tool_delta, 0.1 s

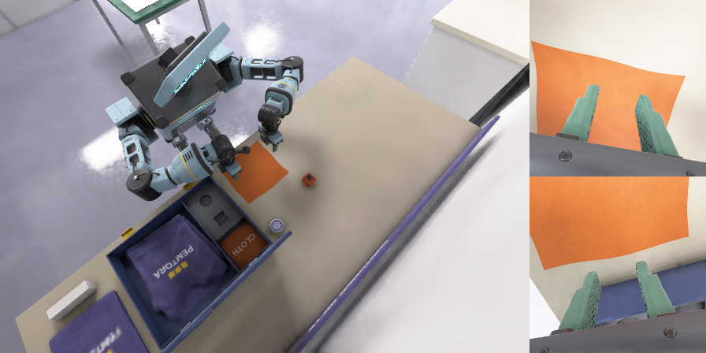R -199 935 484, -1 100 -1, 62 0 -78, 39. L -29 936 625, 0 100 0, 63 0 -78, 39. Base. Camera 1850, -6 89 45, 100 6 0

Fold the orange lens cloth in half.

R503498524500501500500 L499499525500500501501 B500500500
